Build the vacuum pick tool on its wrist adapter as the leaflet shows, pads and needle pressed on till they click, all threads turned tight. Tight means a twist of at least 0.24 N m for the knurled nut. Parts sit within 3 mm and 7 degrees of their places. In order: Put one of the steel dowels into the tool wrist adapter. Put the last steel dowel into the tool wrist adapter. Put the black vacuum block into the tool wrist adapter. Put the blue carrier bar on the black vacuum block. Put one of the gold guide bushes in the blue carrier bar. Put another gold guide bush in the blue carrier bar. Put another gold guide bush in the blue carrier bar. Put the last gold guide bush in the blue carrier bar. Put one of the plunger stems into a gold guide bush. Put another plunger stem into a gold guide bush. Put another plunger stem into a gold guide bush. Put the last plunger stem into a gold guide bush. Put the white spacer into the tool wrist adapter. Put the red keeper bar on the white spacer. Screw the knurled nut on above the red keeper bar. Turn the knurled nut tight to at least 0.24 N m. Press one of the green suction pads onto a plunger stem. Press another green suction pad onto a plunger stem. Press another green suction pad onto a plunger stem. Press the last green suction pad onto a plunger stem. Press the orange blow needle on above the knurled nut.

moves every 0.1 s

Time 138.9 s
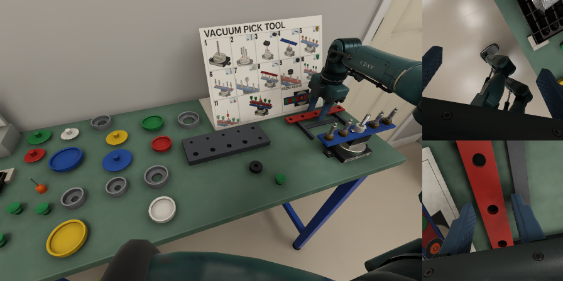C545 R587611389500600500532500405041e595546315 L367562244500600500546500589110e376537176 E482545

R500500500500500500460
hold
hold
hold
R500497500
R500492500
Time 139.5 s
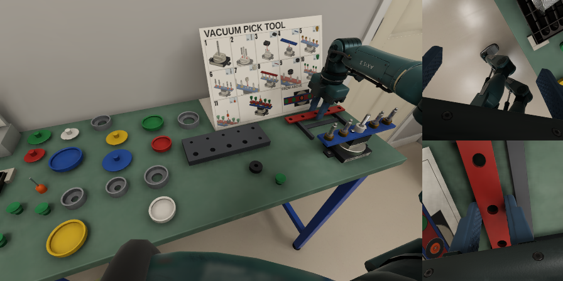C545 R587611389500600500532500405028e595546315 L367562244500600500546500589110e376537176 E482545

R501481498
R501470495
R504462487
R507458477500499500500
R509459467
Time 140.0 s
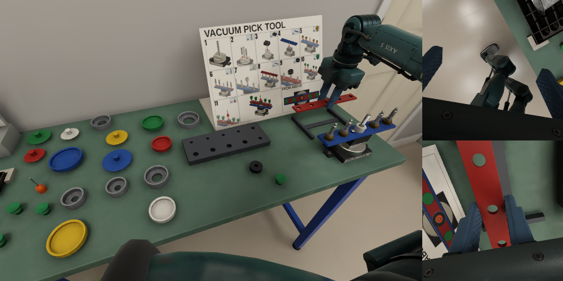C545 R589594383501600500532500405028e603540309 L367562244500600500546500589110e376537175 E482545

R511464461
R512468458
R512471455499500500500
R512478456
R511488459
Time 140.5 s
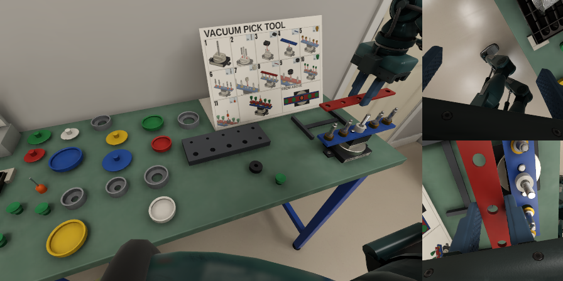C545 R595577361501600501533500405028e618537290 L367562244500600500546500589110e376537176 E482545

R509499469499500500500
R505508483
R501509494
hold
R500501500
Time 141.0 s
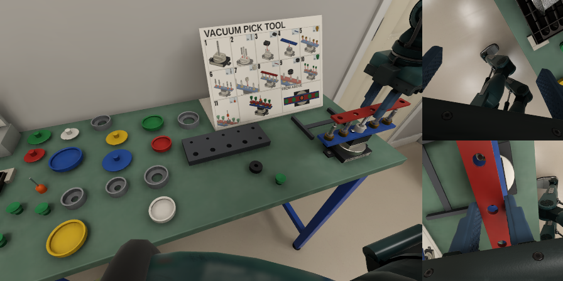C545 R598579352501600500533500405028e622537282 L367562244500600500546500589110e376537175 E482545

hold
hold
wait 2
R500502500
R499504500500500501500
R499505500
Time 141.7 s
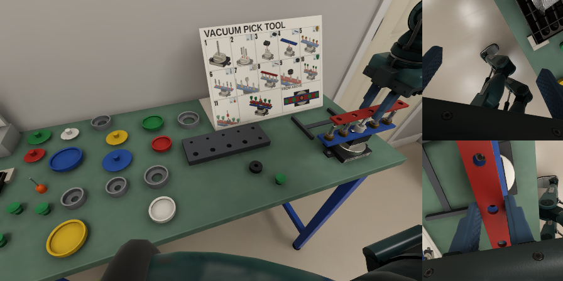C545 R597580352500600500533500405028e622537282 L367562244500600500546500589110e376537175 E482545

R500506500
R500506500
R500505500
R500505500
R500505500
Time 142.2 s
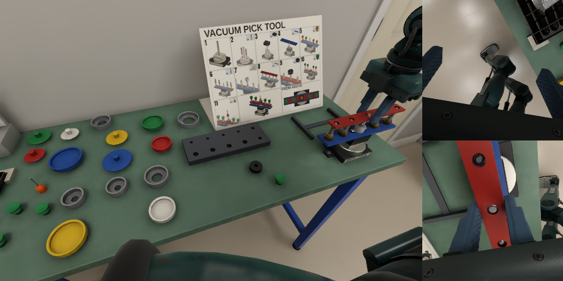C545 R597583352500600500533500405028e623538281 L367562244500600500546500589110e376537175 E482545

R500505500
R500505500
R500505500
R500505500
R500505500
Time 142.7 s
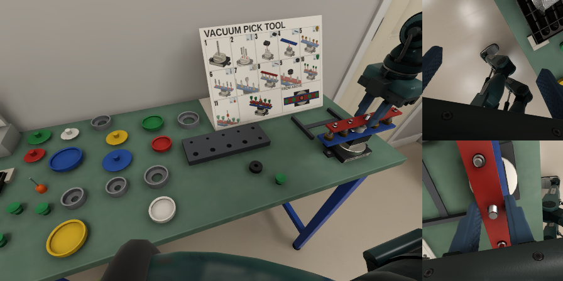C545 R597587352500600500533500405028e623538281 L367562244500600500546500589110e376537176 E482545

R500506500500501500500
R500506500
R500505500
R501505500
R501505500
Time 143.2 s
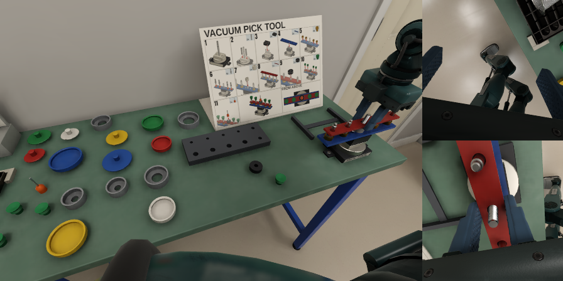C545 R598590352500600500532500405028e623538281 L367562244500600500546500589110e376537176 E482545

R500504500
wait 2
R500500500
hold
R500500500500500500520
hold
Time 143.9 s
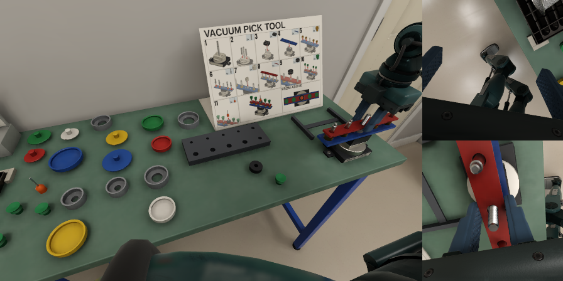C545 R598591352500600500532500405028e623538281 L367562244500600500546500589110e376537175 E482545

hold
hold
hold
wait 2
R500498500
R500495500
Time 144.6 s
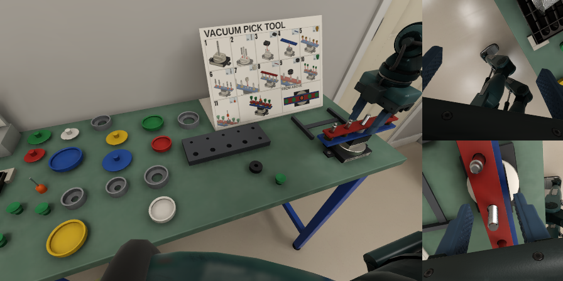C545 R598590352500600500532500405048e623538281 L367562244500600500546500589110e376537176 E482545

R500491500
R498484499
R492474497
R482471495
R468478491
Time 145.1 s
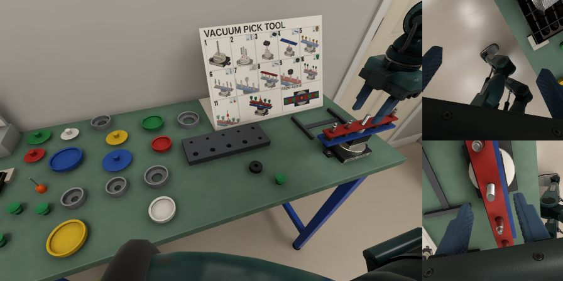C545 R594580351500600500532500405048e622538282 L367562244500600500546500589110e376537176 E482545

R457489489
R453499487499500500500
R453507487
R453511487e491498516 Le501500500
R453513488e488499518
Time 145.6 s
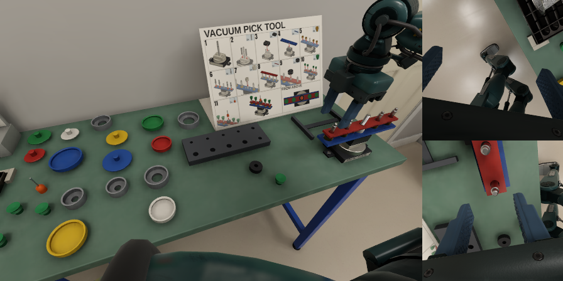C545 R571579345500600499532499405048e619537289 L367562244500600500546500589110e376537176 E482545

R453514488e486501521
R454515487e485502523
R454516487500500500500e482502525
R455517488e479503527
R455520488e476504526 Le502496499
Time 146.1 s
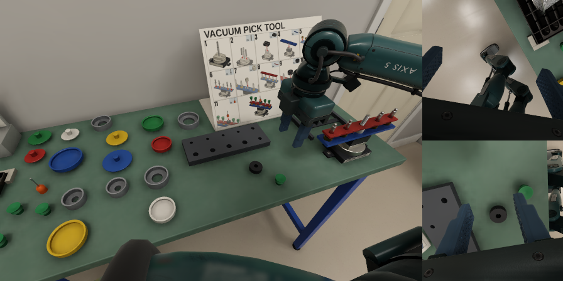C545 R543588337501600500532499405048e609539302 L367562244500600500546500589110e376537176 E482545

R460523489
R470526492
R480525495499499500500
R490519497
R497512499
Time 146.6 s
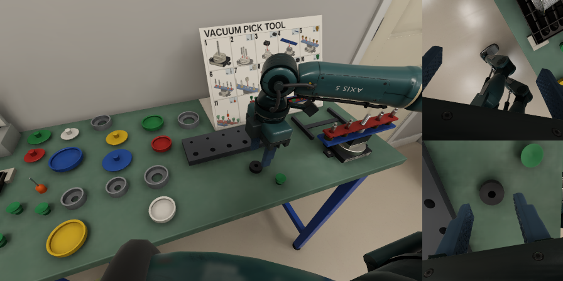C545 R529601333501600499532498405048e600543311 L367562244500600500546500589110e376536175 E482545

hold
hold
hold
R500500500
hold
R500505501
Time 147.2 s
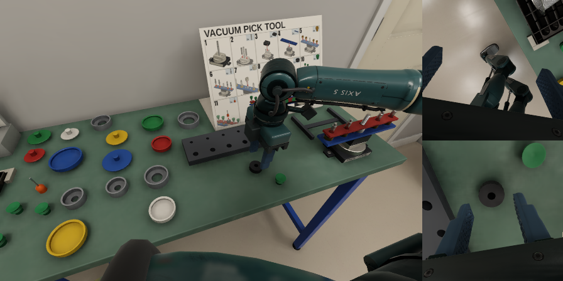C545 R529602333501600499532499405048e600543311 L367562244500600500546500589110e376536175 E482545

R500510501501501500500
R500517501
R499523501
R499521501
R500514500
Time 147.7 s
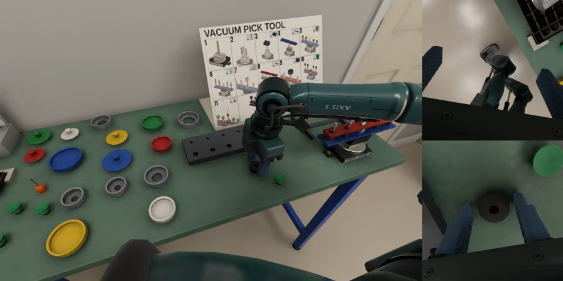C545 R528612334501600500532499405048e599547311 L367562244500600500546500589110e376536175 E482545

R500507499
R500502500
hold
hold
R500500500500500501460
R500500500500500501460
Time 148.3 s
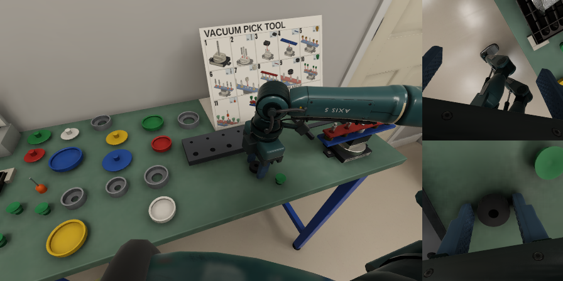C545 R528613333500600500532500405046e600547311 L367562244500600500546500589110e376536175 E482545

R500500500500500500460
R500500500500500499464
hold
R500500500500500500500
R500498500
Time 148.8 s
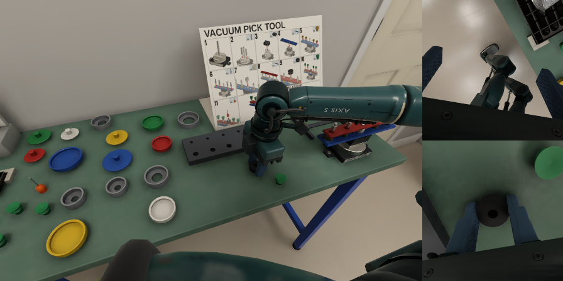C545 R528613333501600500532500405033e599547311 L367562244500600500546500589110e376536175 E482545

R500493500
R501485500
R503474500
R507463501
R515456504
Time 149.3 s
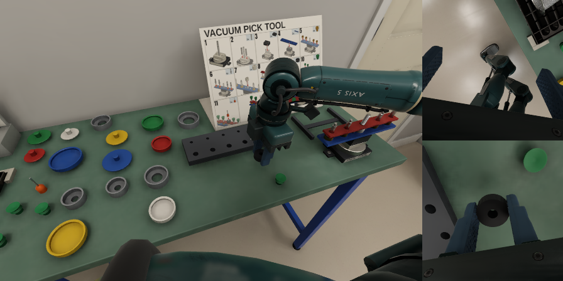C545 R531599334500600500532500405033e601543310 L367562244500600500546500589110e376536175 E482545

R524456506
R534460509
R541467511
R545474512
R548480512
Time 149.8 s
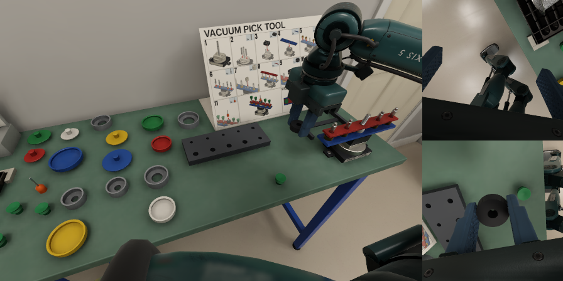C545 R551581340500600500532500405033e612538299 L367562244500600500546500589110e376536175 E482545

R550484513
R551488514
R552490514
R551491513
R551492513
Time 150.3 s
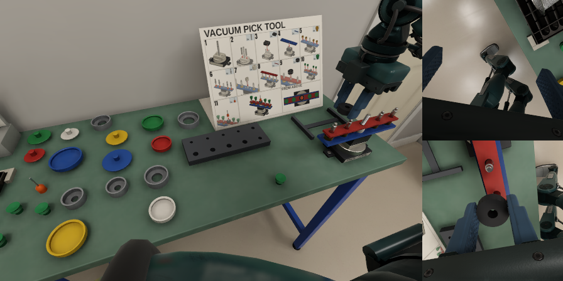C545 R580574347500600499532499405033e620537287 L367562244500600500546500589110e376536175 E482545

R550495514500499500500
R545502512
R535508509
R519511505
R507511502
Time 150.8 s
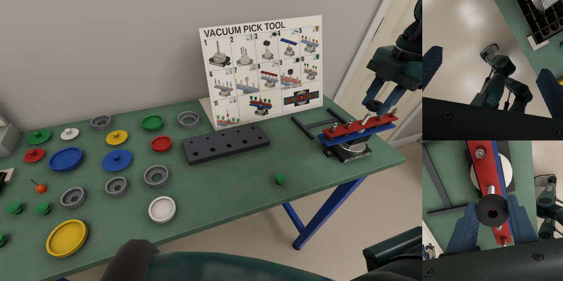C545 R597576352500600499532499405033e622537282 L367562244500600500546500589110e376536175 E482545

R502506501
hold
hold
hold
R498501501
R498503502500501500500
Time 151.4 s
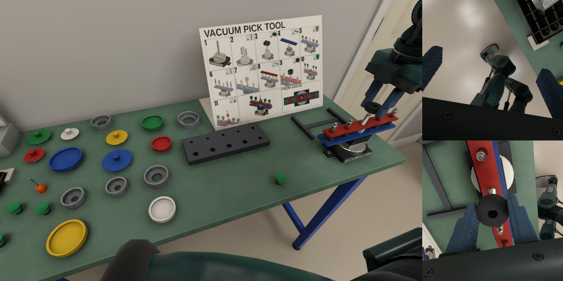C545 R598578352500600499532499405033e622537282 L367562244500600500546500589110e376536175 E482545

R498504501
R499504500
R500504500
R501505500
R500505500
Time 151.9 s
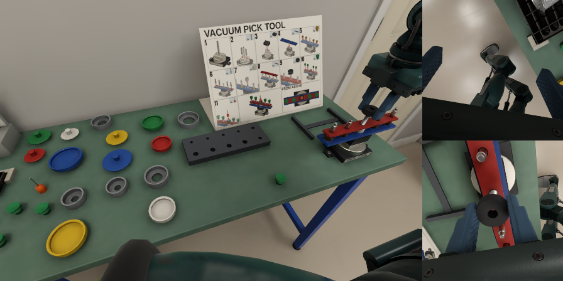C545 R598580352500600499532499405033e622538282 L367562244500600500546500589110e376536175 E482545

R500505500
R500507500
R500500501
hold
R499500501
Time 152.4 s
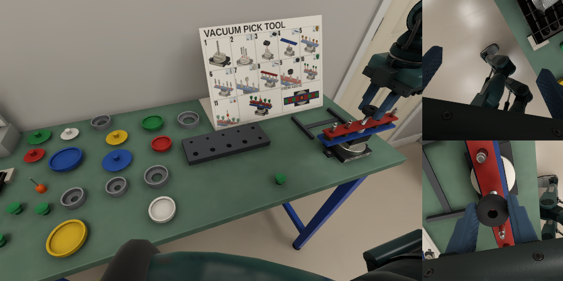C545 R598580352500600499531499405033e622538282 L367562244500600500546500589110e376536175 E482545

hold
hold
hold
R499498500
R499497500
R500496500
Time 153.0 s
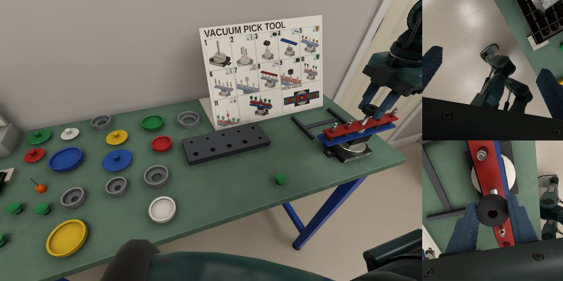C545 R597580352500600499532499405033e622538282 L367562244500600500546500589110e376536175 E482545

R501496500
R501497500
R500499500
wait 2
R500501500
R500502499500499499500
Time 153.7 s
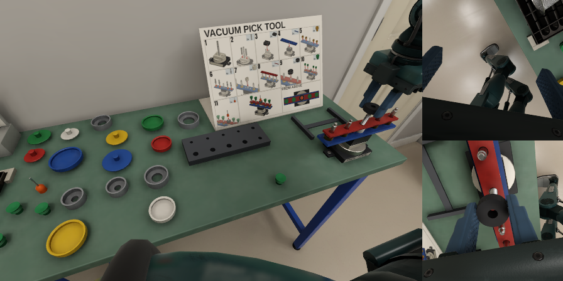C545 R597579352500600499532499405033e622538283 L367562244500600500546500589110e376536175 E482545

R501504499
R501505500
R500505500
R500505500
R500506500
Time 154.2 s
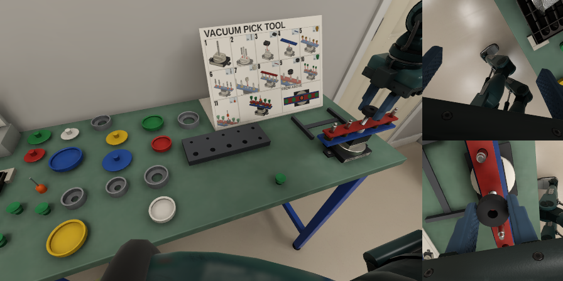C545 R598581352501600499532499405033e622538282 L367562244500600500546500589110e376536175 E482545

R500508500
R500500501
hold
R499496500
hold
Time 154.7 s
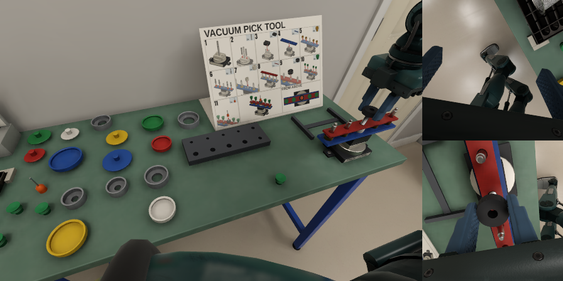C545 R598581352501600499532499405033e622538282 L367562244500600500546500589110e376536175 E482545

hold
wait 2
R499502500
R499503500
R499504500
R500504500
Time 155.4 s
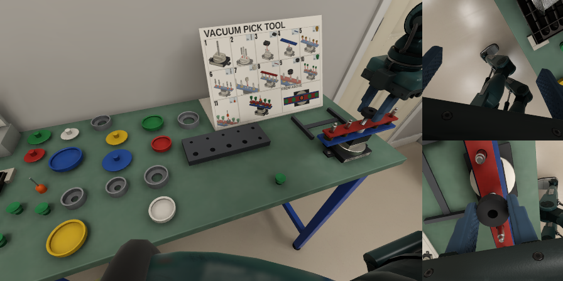C545 R598582352501600499532499405033e622538282 L367562244500600500546500589110e376536175 E482545

R500503500
R499502500
R499502500
R499503500
R499504500
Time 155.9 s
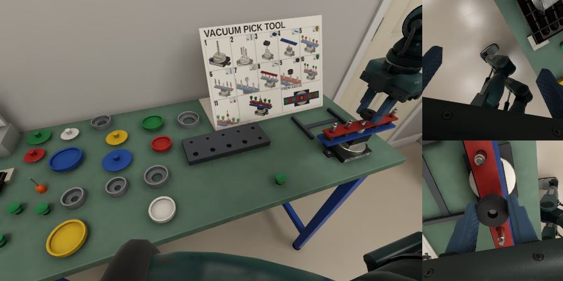C545 R598583352501600499532499405033e622538282 L367562244500600500546500589110e376536175 E482545

R499503500
R499503500
hold
R499502501
R499502501
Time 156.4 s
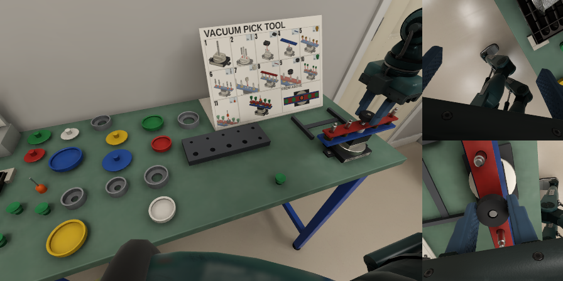C545 R598585352501600499532499405033e622538282 L367562244500600500546500589110e376536175 E482545

R499502500
R499502500
R499502500
R499502500
hold
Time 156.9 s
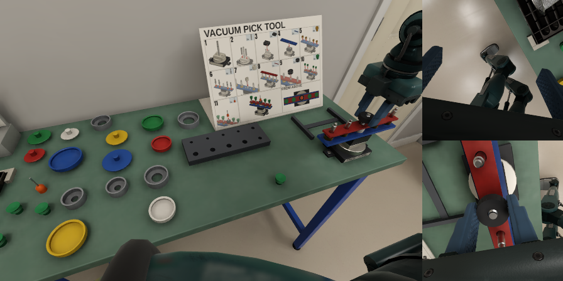C545 R598586352501600499532499405033e622538282 L367562244500600500546500589110e376536175 E482545

R499502500
hold
R499502500
R499502500
R499502500
